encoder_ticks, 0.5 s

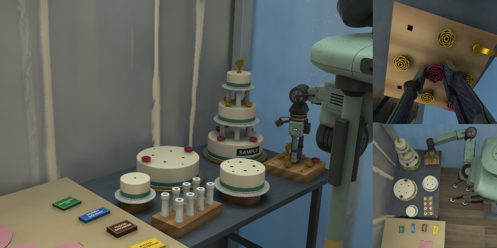R joints 87 103 -95 117 -81 80 -6, 609 -214 64, 0 -1 -100, 57 -82 1, 31. Torso joints 612. Base. Camera -648 1083 727, 81 -51 -30, -53 -85 2
3037,3221,965,3374,1128,2959,1974,31,612,0,0,2048

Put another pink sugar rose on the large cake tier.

2959,3272,1030,3346,1206,3002,2031,30,612,0,0,2048
